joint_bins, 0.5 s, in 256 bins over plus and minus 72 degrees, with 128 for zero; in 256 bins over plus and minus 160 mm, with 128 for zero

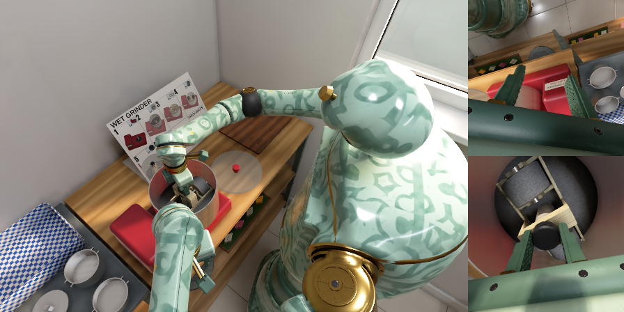R joints 77 7 -80 74 -145 114 154, 487 -2 204, -1 -1 -100, -80 60 0, 36. L joints 69 58 -56 134 144 -139 78, 325 241 311, 0 1 -100, 75 66 1, 58. Torso joints 447. Base. Camera 165 386 968, 21 -58 -78, -94 -34 0

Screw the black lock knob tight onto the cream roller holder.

128 128 128 128 128 128 126 110 128 128 128 128 128 128 128 134 128 128 128 128
